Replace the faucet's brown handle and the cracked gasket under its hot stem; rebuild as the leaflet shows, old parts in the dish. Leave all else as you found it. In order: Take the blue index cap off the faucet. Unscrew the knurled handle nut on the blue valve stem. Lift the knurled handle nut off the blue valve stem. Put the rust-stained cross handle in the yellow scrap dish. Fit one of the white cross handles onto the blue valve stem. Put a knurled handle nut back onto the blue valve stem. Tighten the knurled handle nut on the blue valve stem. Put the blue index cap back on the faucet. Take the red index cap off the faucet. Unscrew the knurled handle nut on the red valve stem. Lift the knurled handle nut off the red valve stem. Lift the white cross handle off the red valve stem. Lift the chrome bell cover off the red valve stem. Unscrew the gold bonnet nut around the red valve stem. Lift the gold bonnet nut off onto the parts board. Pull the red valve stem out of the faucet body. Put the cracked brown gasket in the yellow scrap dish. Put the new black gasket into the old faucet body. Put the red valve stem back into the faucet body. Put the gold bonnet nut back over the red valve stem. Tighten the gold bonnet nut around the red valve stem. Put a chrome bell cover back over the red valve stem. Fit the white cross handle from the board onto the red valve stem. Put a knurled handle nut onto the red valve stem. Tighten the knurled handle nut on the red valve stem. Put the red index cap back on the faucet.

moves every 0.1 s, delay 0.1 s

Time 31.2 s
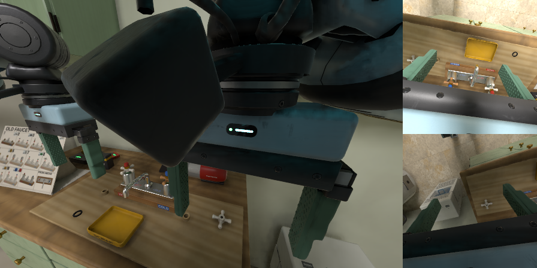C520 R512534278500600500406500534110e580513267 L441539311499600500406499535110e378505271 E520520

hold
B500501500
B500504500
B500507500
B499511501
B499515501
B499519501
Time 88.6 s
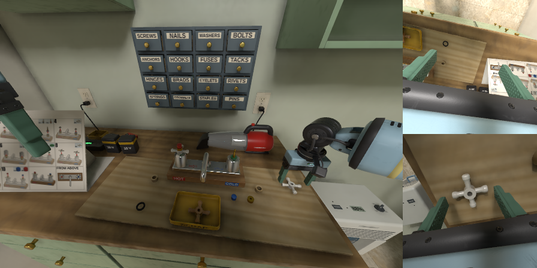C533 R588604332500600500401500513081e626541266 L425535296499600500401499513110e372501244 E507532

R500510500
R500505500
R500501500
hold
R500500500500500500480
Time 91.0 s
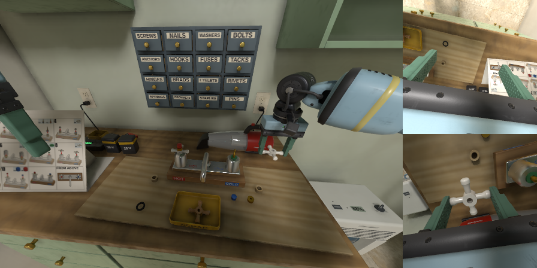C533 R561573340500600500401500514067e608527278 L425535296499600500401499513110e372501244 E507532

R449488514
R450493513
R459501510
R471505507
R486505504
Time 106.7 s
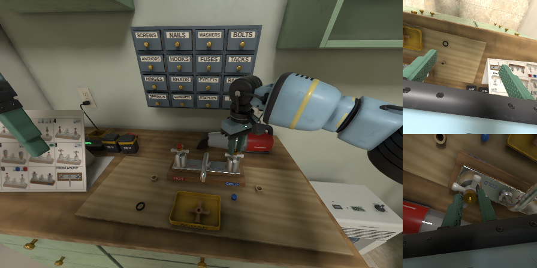C533 R534577345500600500409500459027e586530289 L425535296499600500401499513110e372501244 E507532

R500501500500556500500
R500500500500556500500
R500500500500556500500e500492497
R500500500500555500500
R500500500500555500500
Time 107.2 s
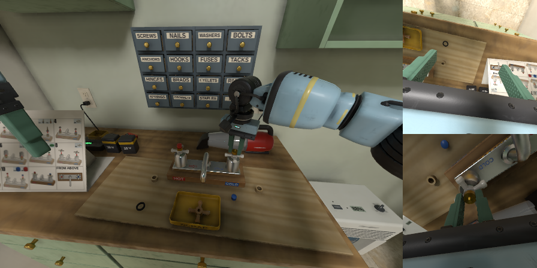C533 R534577345500600500419500558021e585527289 L425535296499600500401499513110e372501244 E507532

R500500500501555500500
R500500500501556500500
R500500500500556500500e497492498
R500500500501556500500
R500500500501555500500
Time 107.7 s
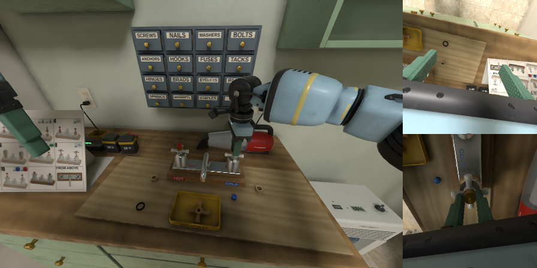C533 R533577345500600499509501600021e584524288 L425535296499600500401499513110e372501244 E507532

R501500500500556500500
R500500500500556500500
R500500500501556500500e497491498
R501500500501555500500
R501500500500556500500
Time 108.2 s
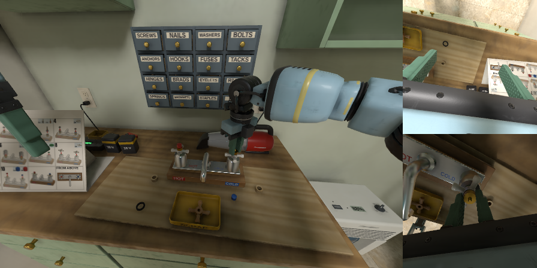C533 R533577345500600500590500543021e583520287 L425535296499600500401499513110e372501244 E507532

R501500500500555500500e495489497
R501500500500555500500
R501500500500555500500
R501500500500556500500
R501500500500556500500
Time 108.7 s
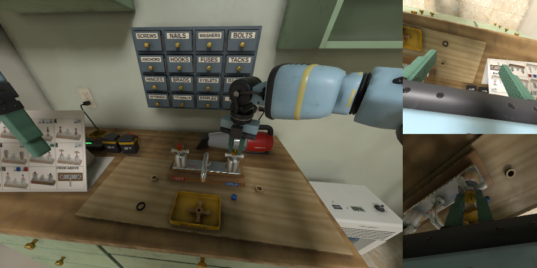C533 R533578345500600500583500444021e581515285 L425535296499600500401499513110e372501244 E507532

R501500500500548500514
R501500500500509500507
R500500500500468500500
R500500500500448499500e503506502
R500500500500444500500
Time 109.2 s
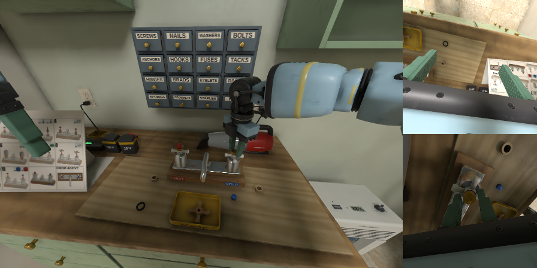C533 R534578345500600500557500418028e580514285 L425535296499600500401499513110e372501244 E507532

R499500500500444500500
R500500500500445500500
R500500500500445500500
R500500500500444500500
R500500500500445500500e501506503
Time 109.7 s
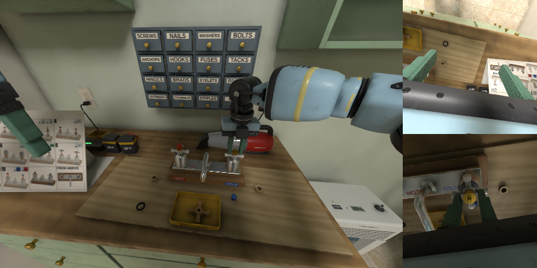C533 R534577345500600500600500507028e583519287 L425535297499600500401499513110e372501244 E507532

R500500500500444500500
R500500500500444500500
R500501500500444500500
R500500500500445500500
R499500500500445500500e501504501
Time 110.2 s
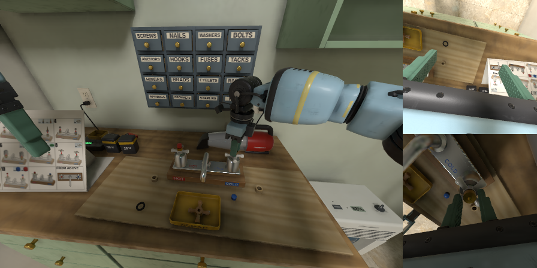C533 R534577345500600500544500590028e584523288 L425535296499600500401499513110e372501244 E507532

R500500500500445499500
R500500500500444499500
R500501500499444500500
R500500500499445500500
R500500500500445500500
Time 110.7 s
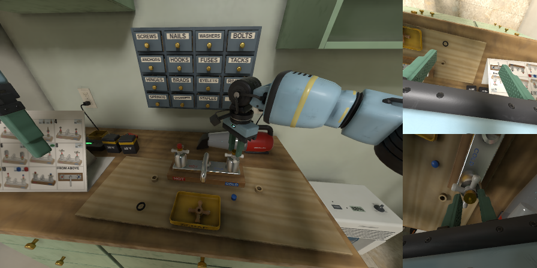C533 R534578345500600500444500583028e585526289 L425535297499600500401499513110e372501244 E507532

R499500500500445500500
R500500500500444500500e500502501
R500500500500444500500
R500500500500444500500
R500500500500448500500
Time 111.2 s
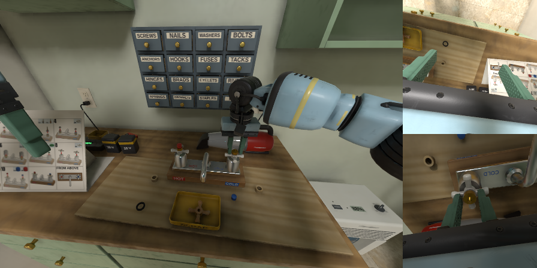C533 R534577345500600500400500494028e586529289 L425535296499600500401499513110e372501244 E507532

R500501500500468500500
R500500500500488500500
hold
hold
R500500500500524500472
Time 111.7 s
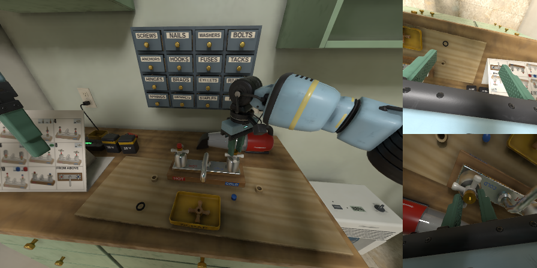C533 R534577345500600500415500447028e586530289 L425535296499600500401499513110e372501244 E507532

R500500500500547500500
R500500500500555500500e498492499
R500500500500555500500
R500500500500556500500
R500500500500556500500
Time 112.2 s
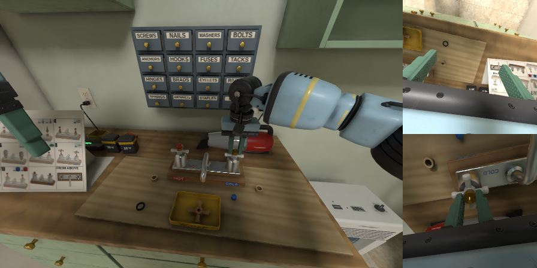C533 R534577345500600500402500519021e586528289 L425535296499600500401499513110e372501244 E507532

R500500500500556500500
R500500500500556500500
R500500500500556500500e498493499
R500500500500556500500
R500500500500555500500
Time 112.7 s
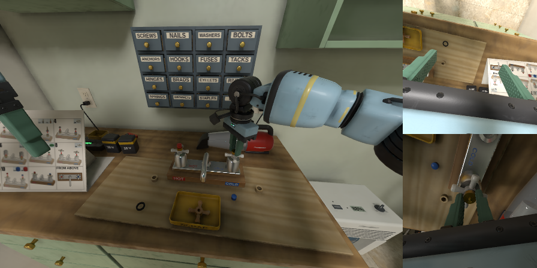C533 R534577345500600500458500591021e585526288 L425535296499600500401499513110e372501244 E507532

R500500500500555500500e498492498 Le500500499
R500500500500556500500
R500500500501556500500
R500500500501556500500
R500500500500556500500e496491498
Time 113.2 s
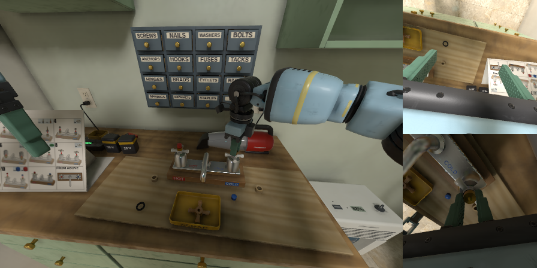C533 R534577345500600500565500576021e584522287 L425535296499600500401499513110e372501244 E507532

R500500500500556500500
R500500500500555500500
R501500500500555500500
R501500500500555500500
R501500500500556500500e494489497
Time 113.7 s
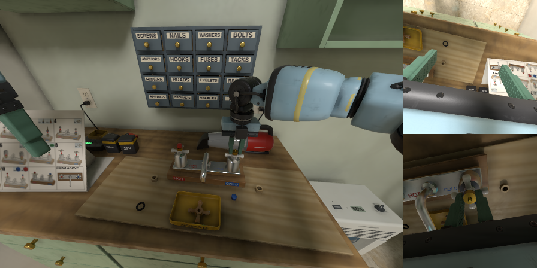C533 R533578345500600500598500482021e582518286 L425535296499600500401499513110e372501244 E507532

R501500500500556500500
R501500500500556500500
R501500500500548500515
R501500500500509499507
R501500500500468499500
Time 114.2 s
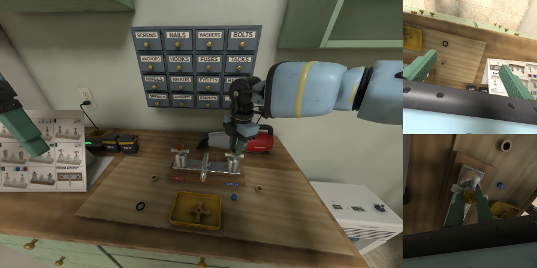C533 R533577345499600500545500410021e580513285 L425535296499600500401499513110e372501244 E507532

R500500500500448500500
R500500500500445500500
R500501500500445500500e504508503
R499500500500444500500
R499500500500444500500
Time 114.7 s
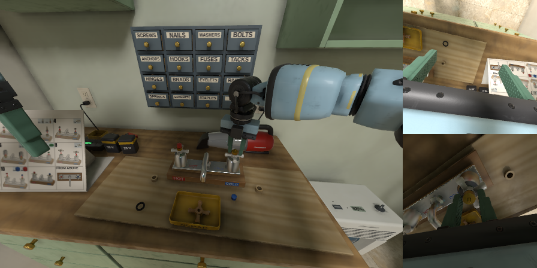C533 R534577345500600500594500465028e582517286 L425535296499600500401499513110e372501244 E507532

R500500500500445500500
R500500500500444500500
R500500500499444500500e501506502
R500501500499445500500
R500500500500445500500
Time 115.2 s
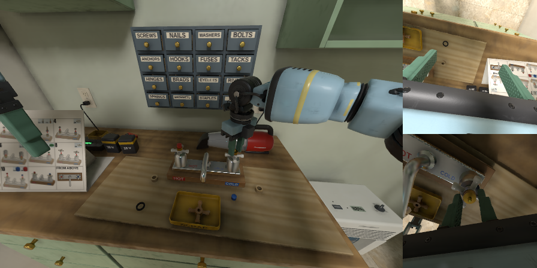C533 R534578345500600500577500564028e584521287 L425535296499600500401499513110e372501244 E507532

R500501500500444500500
R500500500500444500500
R500500500500445500500
R500500500500445500500e501503501
R500500500500444500500
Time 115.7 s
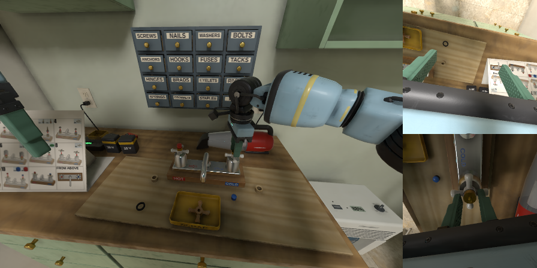C533 R534578345500600500484500599028e585526288 L425535296499600500401499513110e372501244 E507532

R500500500500444500500
R500500500500445500500
R500500500500445500500
R500500500500445499500
R499500500500444499500e498501501
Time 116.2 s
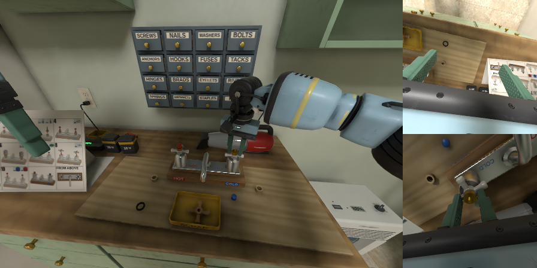C533 R534578345500600500407500536028e586528289 L425535296499600500401499513110e372501244 E507532

R499501500500444500500
R500500500500448500500
R501501500499468500500
R500499500500488500500
hold
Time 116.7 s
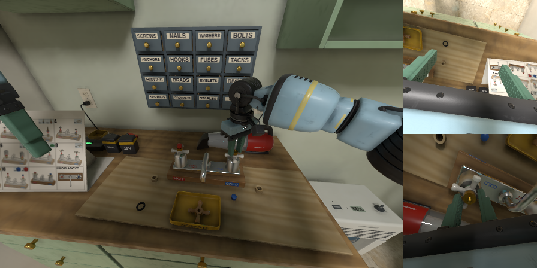C533 R534578345500600500414500449028e586531289 L425535297499600500401499513110e372501244 E507532

R500500500
R500500500500504500472
R500500500500524500500
R500500500500544500500
R500500500500554500500
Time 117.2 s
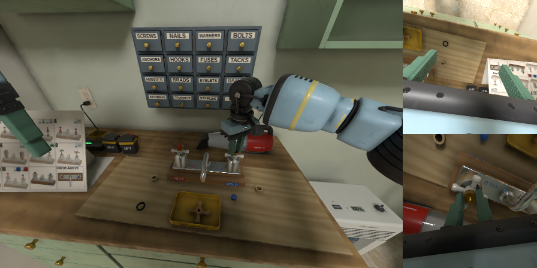C533 R534578345500600500408500460021e586530289 L425535297499600500401499513110e372501244 E507532

R500500500500556500500e497493500
R500500500500556500500
R500500500500555500500
R500500500500555500500
R500500500500556500500
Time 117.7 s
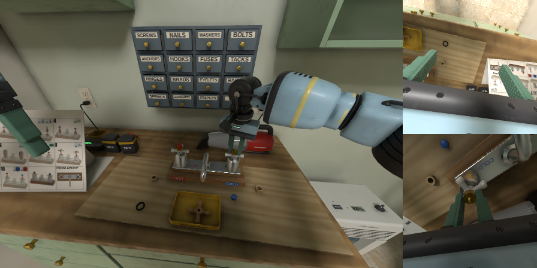C533 R534577345500600500418500558021e585527289 L425535296499600500401499513110e372501244 E507532

R500500500500555500500e499492498
R500500500501555500500
R500500500501555500500
R500500500500556500500
R500500500500556500500
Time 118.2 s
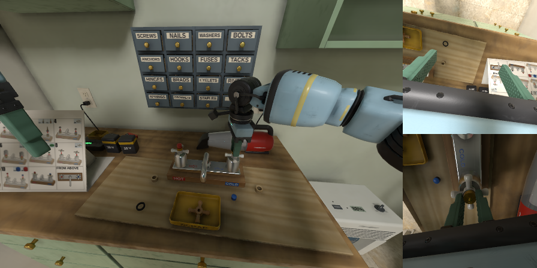C533 R534578345500600500508500600021e585524288 L425535296499600500401499513110e372501244 E507532

R500500500501555500500e498490497
R500500500501555500500
R500499500501556500500
R501499500500556500500
R501499500500556500500
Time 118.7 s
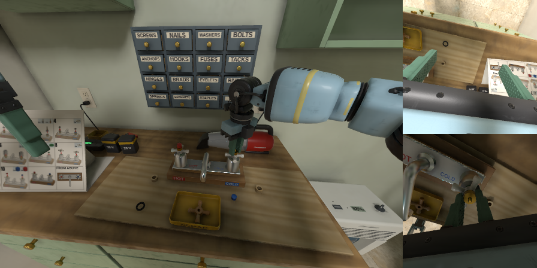C533 R533578345500600500590500543021e583520287 L425535296499600500401499513110e372501244 E507532

R501499500500555500500e495490498
R501499500500555500500
R501499500500556499500
R501499500500555500500
R501499500501556500500
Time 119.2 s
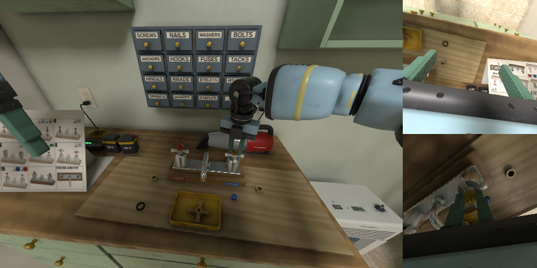C533 R533578345500600499583500444021e582516286 L425535296499600500401499513110e372501244 E507532

R501499500500548499515
R501499500500510499507
R500499500500468500500e501502501
R500501500500448500500
R500500501500444500500
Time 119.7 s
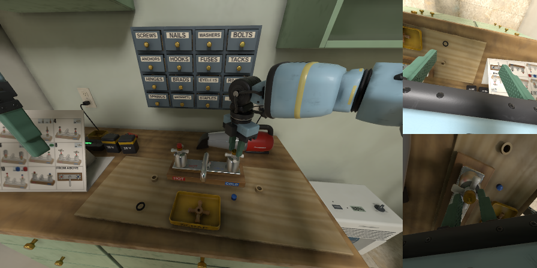C533 R534577345500600500548500412028e580514285 L425535296499600500401499513110e372501244 E507532

R500501500500444500500
R500500500500444500500
R500500499500444500500
R500500500500444500500
R500501500500445499500e502507502
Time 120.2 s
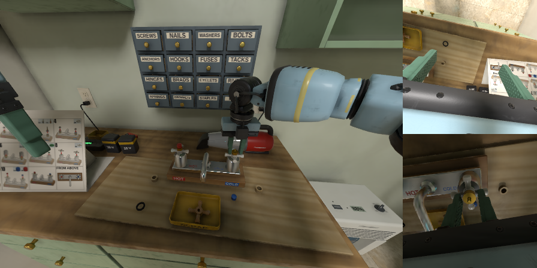C533 R534578345500600500600500508028e583519287 L425535296499600500401499513110e372501244 E507532

R499500500500445500500
R499500500499444500500
R500500500500444500500
R500500500500444500500e502505501
R500500500500445500500
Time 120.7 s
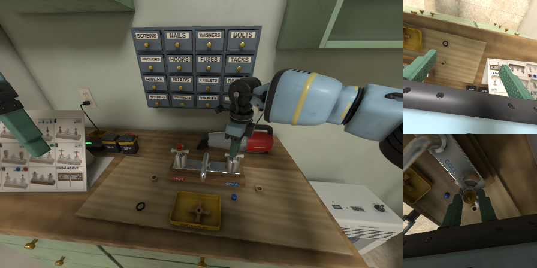C533 R533578345500600500544500590028e584524288 L425535296499600500401499513110e372501244 E507532

R500500500500445500500
R500500500500445500500
R500501500500444499500e500503501
R500500500500444499500
R499500500499445500500
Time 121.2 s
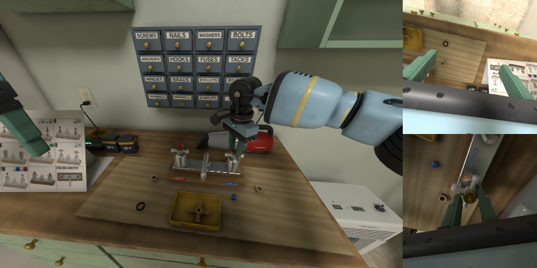C533 R534578345500600500445500583028e585526288 L425535296499600500401499513110e372501244 E507532

R500500500499444500500
R500500500500444500500
R500500500500445500500
R500501500500445500500
R500500500500448500500e501502500
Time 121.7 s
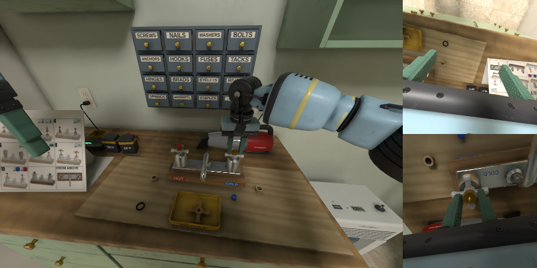C533 R534577345500600500400500494028e586530289 L425535296499600500401499513110e372501244 E507532

R500500500500467500500
hold
hold
hold
R500500500500523500472
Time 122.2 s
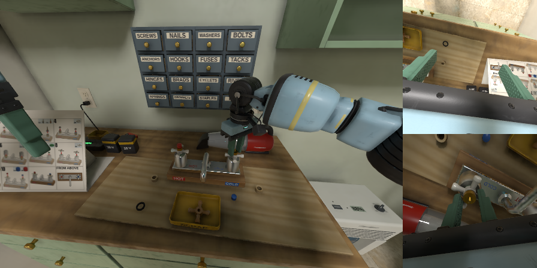C533 R533578345500600500415500447028e586531289 L425535296499600500401499513110e372501244 E507532

R500500500500546500500
R500500500500555500500
R500500500500556500500e499492498
R500500500500556500500
R500500500500555500500
